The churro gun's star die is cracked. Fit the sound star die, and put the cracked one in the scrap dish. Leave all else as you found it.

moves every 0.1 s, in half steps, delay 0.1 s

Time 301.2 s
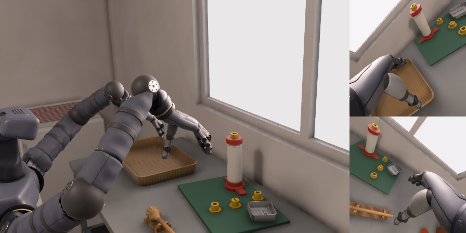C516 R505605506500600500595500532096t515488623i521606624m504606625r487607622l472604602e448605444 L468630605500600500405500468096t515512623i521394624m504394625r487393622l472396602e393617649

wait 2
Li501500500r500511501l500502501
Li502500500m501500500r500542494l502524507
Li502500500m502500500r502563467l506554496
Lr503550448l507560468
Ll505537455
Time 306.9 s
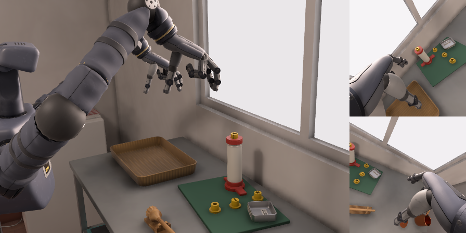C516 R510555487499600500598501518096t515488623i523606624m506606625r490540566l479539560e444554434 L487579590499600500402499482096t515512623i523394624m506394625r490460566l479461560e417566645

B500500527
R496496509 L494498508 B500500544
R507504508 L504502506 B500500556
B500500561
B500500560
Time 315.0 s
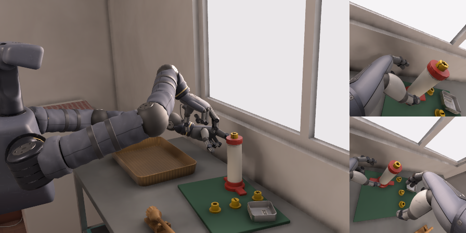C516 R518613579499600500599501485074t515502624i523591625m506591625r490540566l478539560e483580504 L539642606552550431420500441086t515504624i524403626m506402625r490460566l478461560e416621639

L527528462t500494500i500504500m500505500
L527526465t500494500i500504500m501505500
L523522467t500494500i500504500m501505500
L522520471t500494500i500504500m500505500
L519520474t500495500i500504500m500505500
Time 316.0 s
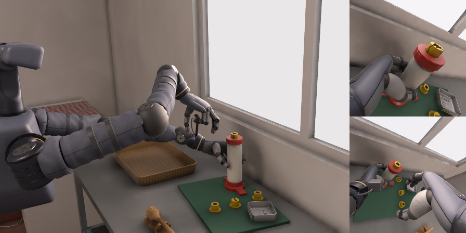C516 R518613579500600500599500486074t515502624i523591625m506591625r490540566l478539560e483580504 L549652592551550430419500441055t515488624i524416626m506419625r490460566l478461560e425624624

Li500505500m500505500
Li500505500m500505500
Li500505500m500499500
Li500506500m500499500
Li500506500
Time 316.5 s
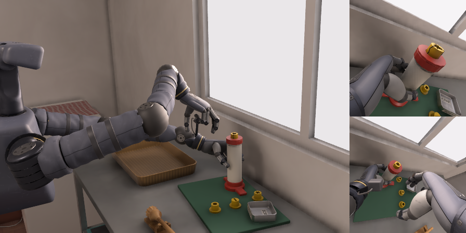C516 R518613579500600500599500486074t515502624i523591625m506591625r490540566l478539560e483580504 L549652592551550430420500441052t515490624i524423626m506423626r490460566l478461560e425624624

Lt501482499i499508499m500509498r500500499l501500499
Lt502464493i498515496m499517495r500500497l501500497
Lt504451484i497522493m499522492
Lr500500497l501500497
Lt504452484i498525493m499523492r500500497
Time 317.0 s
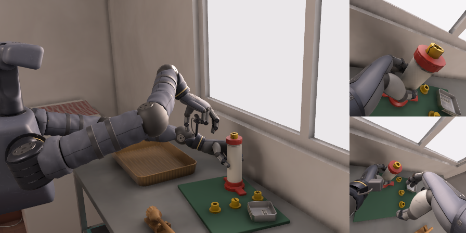C516 R518613579500600500599500486074t515502624i523591625m506591625r490540566l478539560e483580504 L549652592551550430420500441047t515487624i524426625m506425625r490460564l479461557e425624624

Lt504453484r500500497l500500498
Lr500500497l500500498
hold
Lr500499497l500499498
L498498499
L490488497e494492516
L480478493r499499499l500499499e487488531
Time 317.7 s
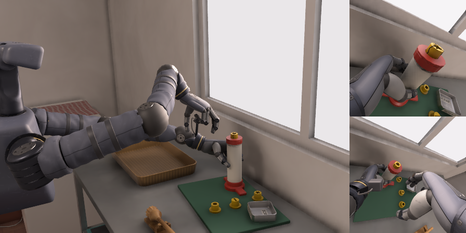C516 R518613579499600500599501486074t515502624i523591625m506591625r490540566l478539560e483580504 L548651592551550430420499441046t514486625i524426626m505425625r491460558l479460553e425624625

R497498500 L462478486
L444488479
L436494477t507453483m501524491r500499499l500499499
L434496476
L437498475
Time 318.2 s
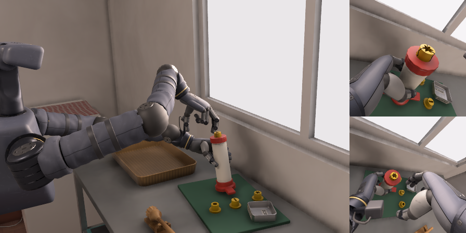C516 R518613579500600500599500486074t515502624i523591625m506591625r490540566l478539560e483580504 L534648587552550431420500440044t513486624i525429625m507424625r490458556l478458551e415629636

L437500475
L437498475e464522524
L440500478e468520520
L457510482t509454483m498525491r500499499e477518512
L477520491
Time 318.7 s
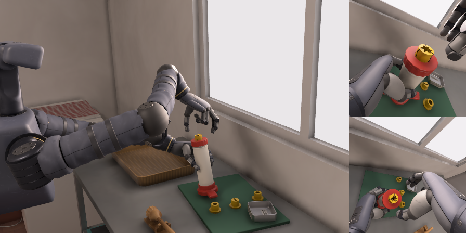C516 R518613579500600500599500486074t515502624i523591625m506591625r490540566l478539560e483580504 L519649581552550431420500440044t513485624i525429625m508424625r490458556l478458551e407635641

L491520495
L497514500
hold
hold
L500506500
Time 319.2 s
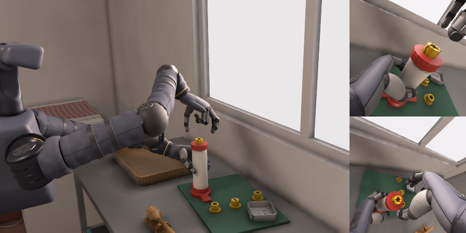C516 R518613579500600500599500486074t515502624i523591625m506591625r490540566l478539560e483580504 L517651580551550430419500441044t517485624i525428626m508425624r490457556l478458551e405637642

hold
R502500501500502500500t500501500 Lm498523493
R502504501500508500500t500506500i500497500m500497499r500500499l500500499 L500506503
R499510502500518500500t500502500i500498500m500498500r500499500l501500500
R497514503498526499500t500507500i500496500m500496500r500500499l500500499
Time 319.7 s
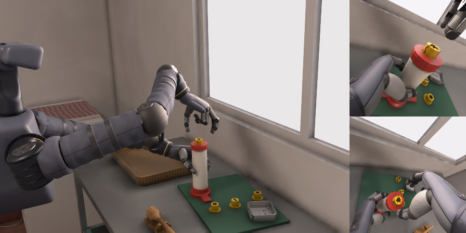C516 R518614579500600500598500479069t515506624i523589625m506589625r490540566l479539559e482580505 L517651580551550430419500441044t517486624i525428626m507425624r490457556l478458551e405638642

R497516503498532499500t500499500i501500500m500500501r500500501l501500500e490492528
R497518503500536500500m500501500e485482530
R499518502500536500500e484484531
R499518502500534500500e486490532
R499518504500534500500e484492534
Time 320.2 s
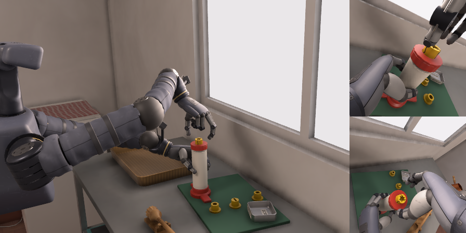C516 R517619580500600500586500449069t515505624i524589625m506589625r490540566l479539559e479577514 L517651580551550430419500441044t517486624i525428626m507425624r490457556l478458551e405638642

R500518503500536500500e483492535
R499518502500536500500e484500534
R499520502500534500500e484504534
R499522502500534500500e485506537
R500518500500536500500
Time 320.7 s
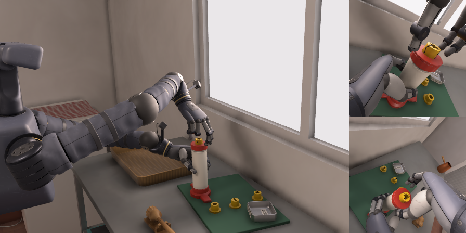C516 R517624580500600500564500423070t515505624i524589625m506590625r490540567l479539559e474577523 L517651580551550430419500441044t517486625i525428626m507425624r490457556l478458551e405638642

R500518500500534500500
R502516501500526500500
R502512501500520500500
Lt503453483m499522493
R500502500
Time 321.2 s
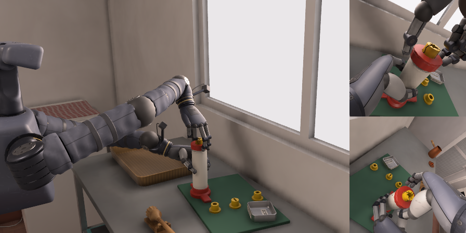C516 R517627580501600500545500411070t515505624i524589625m506590625r490540567l479539559e472582529 L517651580551550430419500441044t517486625i525428626m507425624r490457556l478458551e405637642

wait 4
R502502501
hold
R502502501
hold
hold
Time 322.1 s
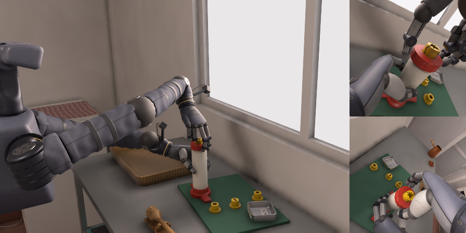C516 R517628580501600500546500411070t515505624i524589625m506590625r490540567l479539559e472582529 L517652580551550430419500441044t517486625i525428626m508425624r490457556l478458551e405637642

Rt500504500i500495500m500496500
R500502500499498502500t500505500m500495500
R498502499499496502500t500505500i500495500m500495500
Rt500505500i500495500m500495500
R500500500500496500500t500504500i500495500m500495500
R500500500500496500500t500499500i500495500m500495500
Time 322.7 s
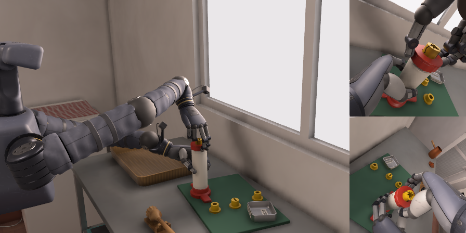C516 R516628580500600500548500412057t516510624i524581625m506582625r490540567l479539559e473581529 L517652580551550430419500441044t517486625i525428626m508425624r490457556l478458551e405637642

R500500500500494500500i499500500m500495500
R500500500500490500500t500508500i499497500m500497500r500500499
R500500500500478500500t501528496i499488499m500490498r500500497l500500498 Lt503453483m498522494
R502500501500466500500t502544488i498479496m500482494
R502500501500448500500t503547485i498476495m500479493r500500497l500500497e519478450
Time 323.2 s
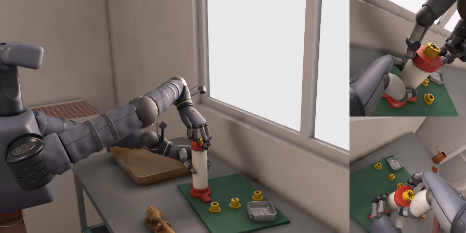C516 R516628580500600500562500422052t516512624i524580625m506579625r490540564l479539558e475580524 L517651580551550430419500441044t517486625i525428626m507425625r490457556l478458551e405637642

R503500500500430500500t503548484i498474494m500477492r500500497
R503500500500412500500r500500497l501500498
R503500500502400501500r500500497l501501498e528486405
R502500501502396501500r500500497l500501498
R500500503500396500500
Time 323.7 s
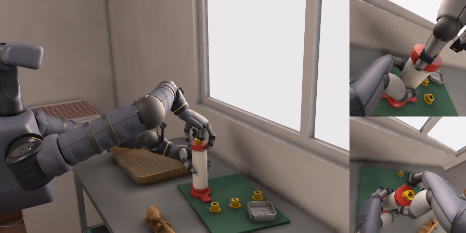C516 R516628580500600500600500493052t515513625i525579625m506579625r491540560l479540554e482576501 L517651580551550430420500441044t517486625i525428626m507425625r490457556l478458551e405638642

R500500503500396500500r499501497l500500498e517518412
R499500502500396500500
R499500502500402500500
R500500503502406501500t505547484r500501499l500501499
R500500503500410503500e506534474
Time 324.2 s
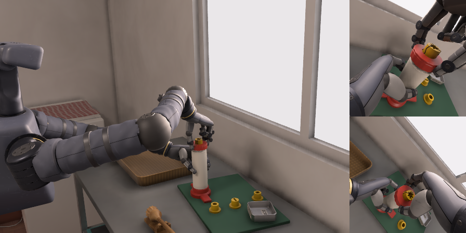C516 R516628580500600500564500577051t515513625i525579625m506579625r490541557l479540552e486584482 L517651580551550431420500441044t517486625i525428626m507425625r490457556l478458551e405638642

R499500502500412500500
R499500502500410500500t506547484r500501499l500501499
R499500502500408500500
R499500502500404500500
R497500500500400500500
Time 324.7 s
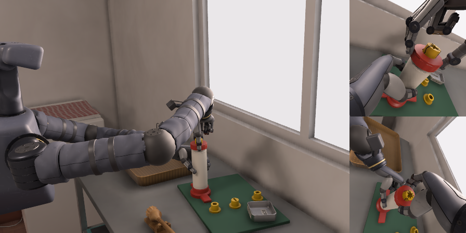C516 R516628580500600500484500599051t515513625i525579625m506579625r490542556l478542551e487594489 L517651580551550431420500441044t517486625i525428626m507425625r490457556l478458551e405638642

R497500500500400500500
R497500500500418500500
R498500499498442499500
R498500499498470499500
hold
